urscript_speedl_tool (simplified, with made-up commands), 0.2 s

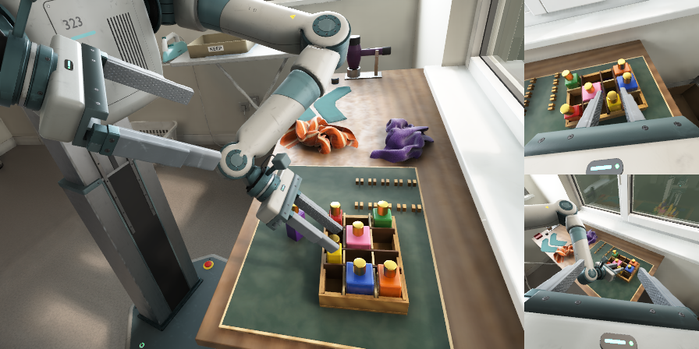R -117 177 394, 67 60 43, 33 28 -90, 128. L 72 515 490, 69 68 -22, -31 1 -95, 42. Camera 636, -8 56 82, 99 15 0

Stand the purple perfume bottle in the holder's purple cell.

right: speedl(in_tool([0.000, 0.000, 0.000, 0.00, 0.00, 0.00]), a=5)
right: rq_move(0)
left: speedl(in_tool([0.083, -0.058, -0.166, 0.11, -0.05, -0.07]), a=5)
left: rq_move(171)
